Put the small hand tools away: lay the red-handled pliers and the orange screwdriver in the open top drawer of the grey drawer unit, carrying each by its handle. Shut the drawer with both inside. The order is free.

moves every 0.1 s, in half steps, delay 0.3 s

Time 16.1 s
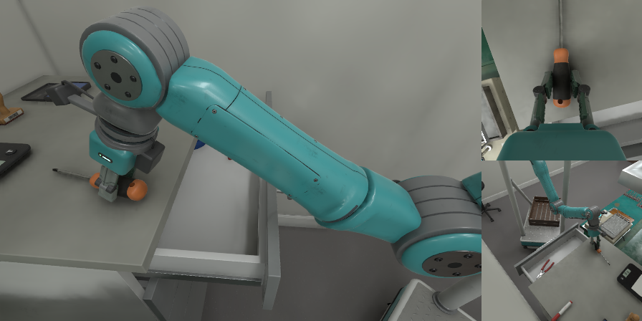C541 R451568314454587516532500595032

R514430507
R514440507
R510470503
hold
hold
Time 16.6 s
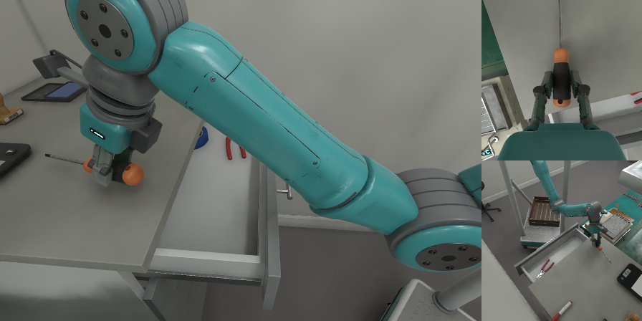C541 R452557315454587516532500595032

R533500505501510503500
R566502511502520505500
R590506516503528508500
R604510521504532506500
R607514523504536504500
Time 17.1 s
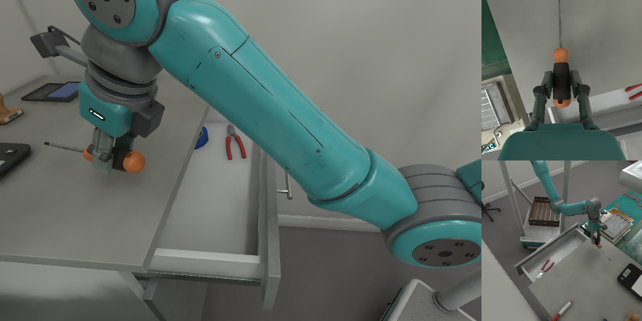C541 R455554316454587517535500594032

R604516525504538504500
R596520528504538504500
R588522531503538504500
R574526531502540501500
R560528532502540501500
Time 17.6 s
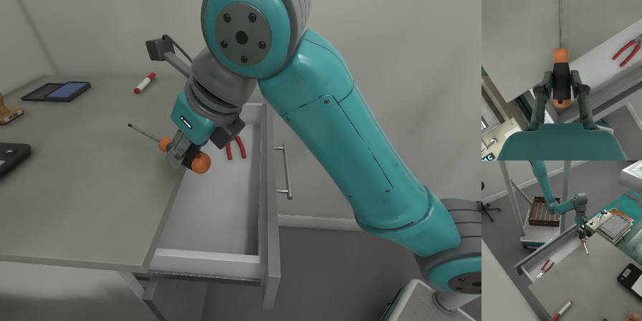C541 R481558321456583534561500579032

R541532534501538498500
R525534535499538497500
R504534533496538498500
R484536532495538497500
R470552529491536496500
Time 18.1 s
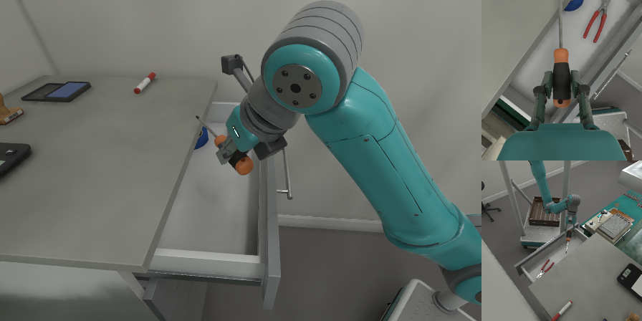C541 R499565330470582548585501553032

R464568527490532497500
R473580518494522499500
R484586510497510501500
R494580504499504502500
R498566499
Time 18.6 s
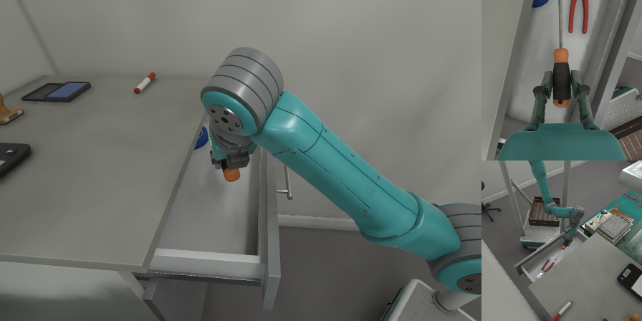C541 R494580339490586550598499520032

R501546498
R503530499
R503512499
hold
hold
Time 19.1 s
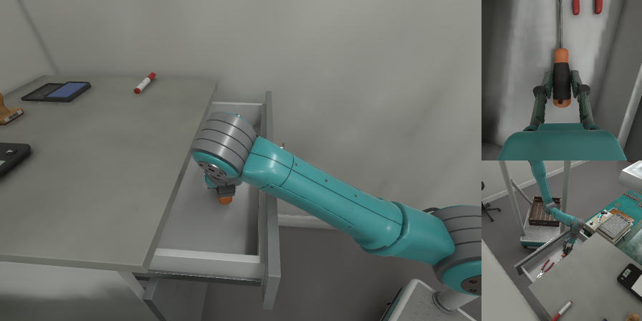C541 R491599340493587549599499515032

R503498499500500500520
hold
hold
hold
hold
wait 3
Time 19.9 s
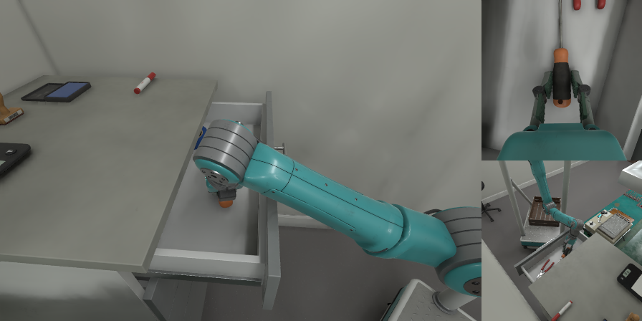C541 R492601340493587549599500515038

R500480500
R500448500
R504420500499498502500
R513402502500496500500
R527400505502488501500
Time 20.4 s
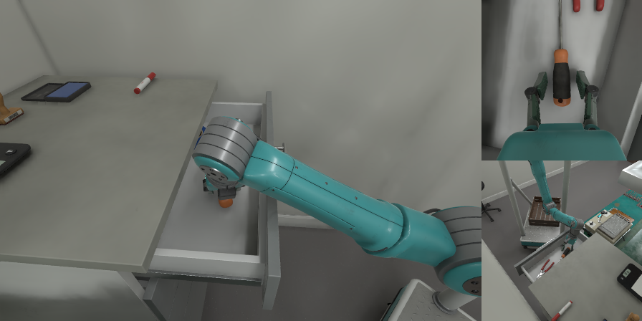C541 R491599340493587549599500515052

R545408509503478504500
R565428513504470504500
R578450514504466504500
R587468514503464504500
R593480515502462501500
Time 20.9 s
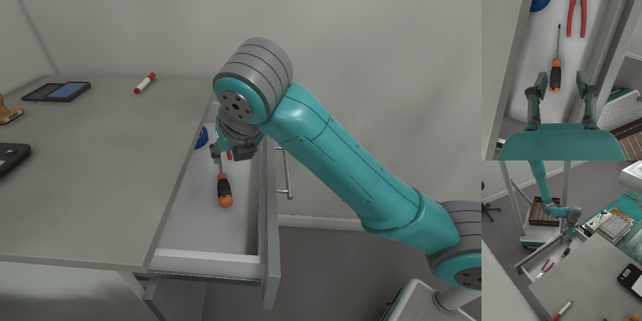C541 R499574342484586549596502527052

R596492514500462500500
R597506513500462500500
R593522511501464498500
R587540510501464498500
R578558510501464498500
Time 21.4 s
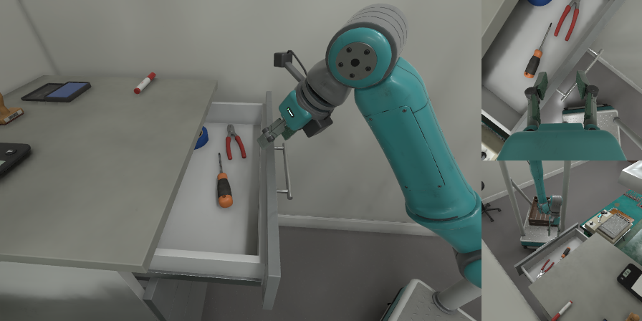C541 R522569346466585541581504559052

R568572512501464498500
R550580512502464496500
R529584513504464497500
R510578512503468499500
R499564511502476501500
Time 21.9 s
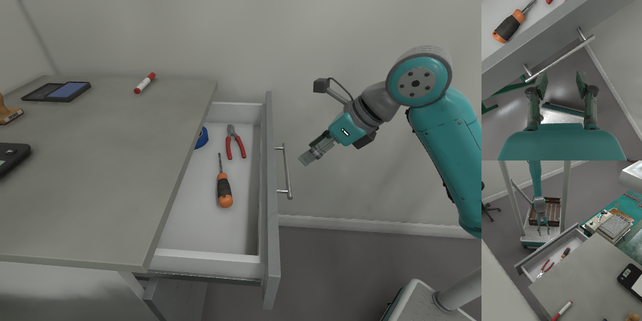C541 R543583349455585528556502583052

R495540506502484501500
R499516502
hold
hold
hold
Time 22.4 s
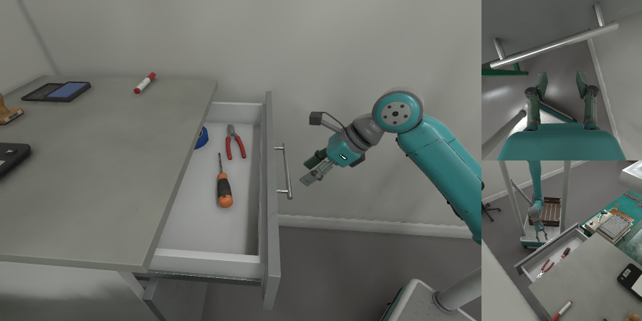C541 R545600352450585518535501594052

hold
hold
R498498499
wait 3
R492498498500500500460
R482498500500500500460
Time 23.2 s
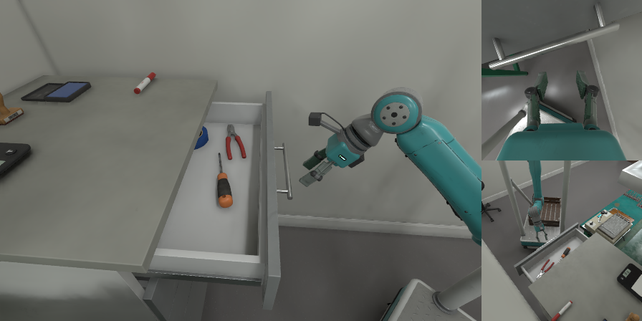C541 R544601352450585518535500594052

R478498500500500500460
R478498500
R478496500502500501460
R478496500502500501470
R478498500500500500500
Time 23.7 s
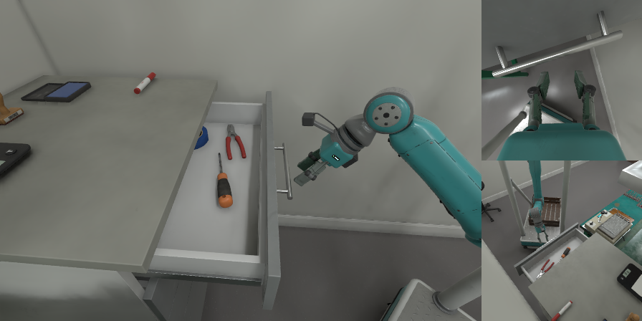C541 R540601352450585518535501594038

R477498502
R470498503
R457496505
R443494507
R431494508
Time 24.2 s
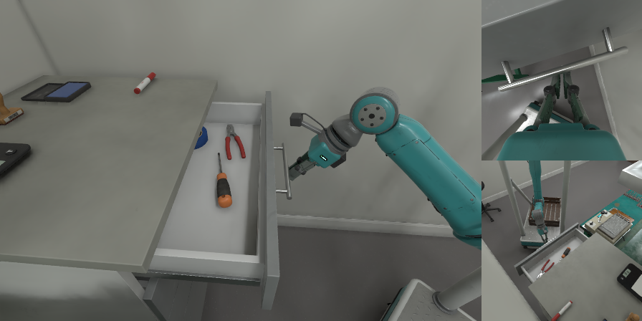C541 R534601352451585518535500594000

R420494507
R413494508
R409492508
R411492507
R414492506
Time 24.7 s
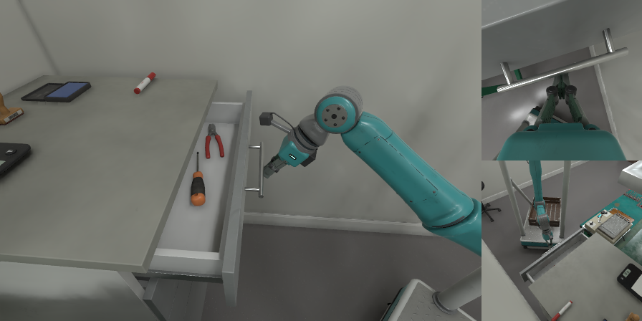C541 R516601354451585518535500594000

R419492506
R428492506
R439494505
R449494503
R459494502
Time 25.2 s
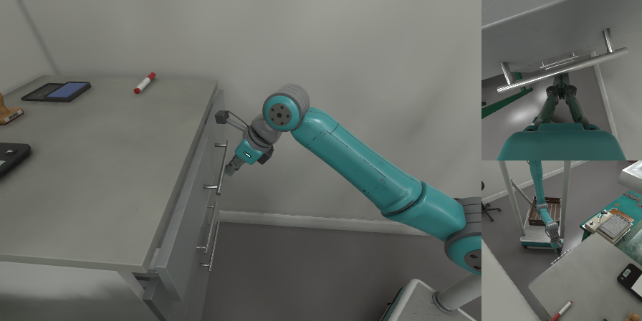C541 R493601357451585519535500594000

R470494501
R481496502
R493498501
R498498499
hold
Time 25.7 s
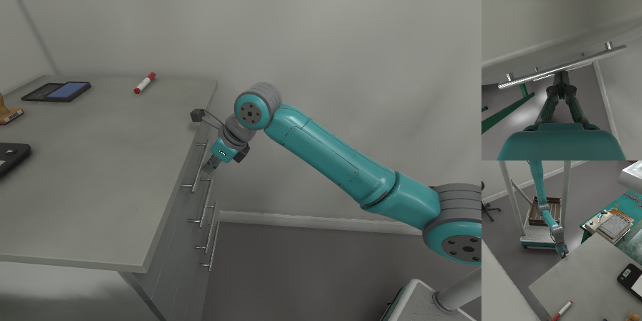C541 R481601357450585519535500594000

hold
R529494496500500500540
R562490493500500500540
R582484492500500500540
R582476492500500500540
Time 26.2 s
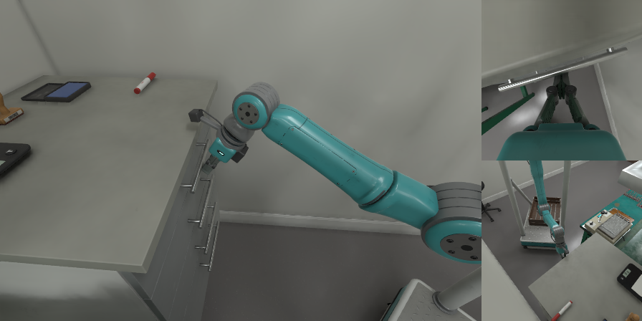C541 R481600358450585518535500594000

R571474493500500500540
R555476494500500500540
R533484496500500500525
hold
hold
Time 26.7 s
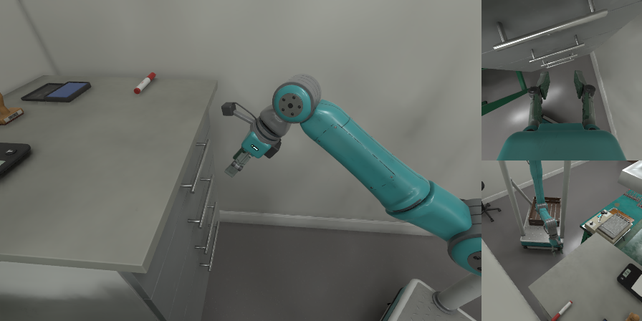C541 R500595356450585519535500594055

hold
hold
hold
hold
hold
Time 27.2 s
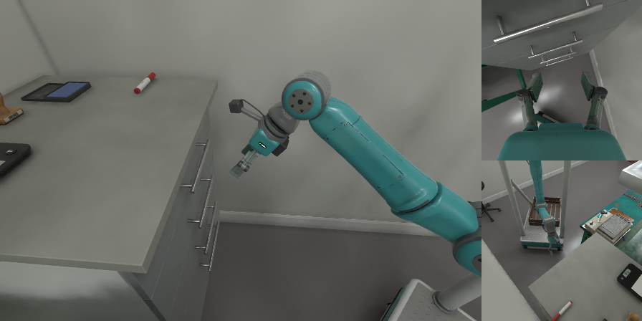C541 R502594356450585519535500594070

hold
hold
hold
hold
hold
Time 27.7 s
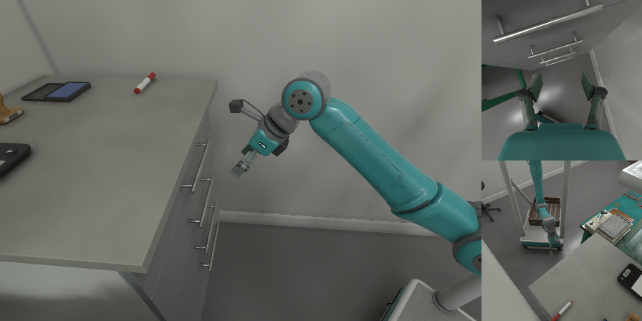C541 R502594356450585519535500594070

done
